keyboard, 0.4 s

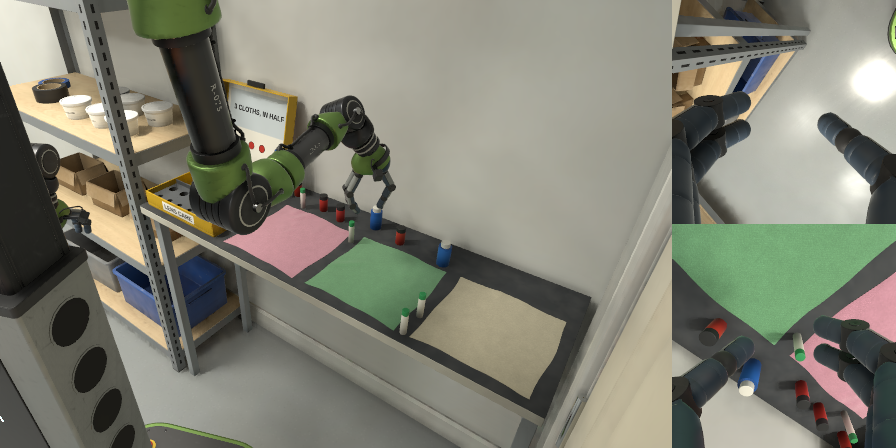R 87 557 949, 0 100 0, -97 0 -24, 44, tips 0 -31 146, 12 30 147, -12 30 147. L -607 636 890, 3 88 48, -6 48 -88, 50, tips 0 34 145, 12 -32 147, -12 -32 147. Base. Camera 718, 1 54 84, 100 -2 0

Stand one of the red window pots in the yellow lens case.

R> a1 w1 L> a1 f1 w1 B 81 70 -0.1
